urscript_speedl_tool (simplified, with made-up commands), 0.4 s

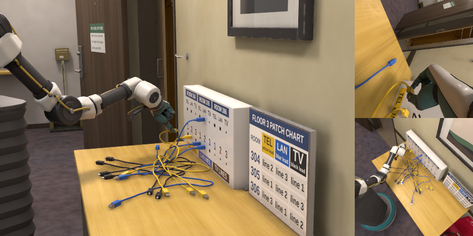R -31 402 1844, 60 78 17, -23 -3 97, 2, tips 16 34 124, 16 58 124, 7 45 63, -10 43 56, -22 42 51. Base. Camera 496, 0 19 98, 100 2 0

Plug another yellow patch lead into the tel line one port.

speedl(in_tool([-0.011, 0.029, 0.071, -0.01, 0.00, -0.02]), a=5)
rq_move(255)
set_thumb([0.000, 0.000, 0.000])
set_index([0.000, 0.000, 0.000])
set_middle([0.000, 0.000, 0.000])
set_ring([0.000, 0.000, 0.000])
set_little([0.000, 0.000, 0.000])
set_base([0.000, 0.000, 0.000])
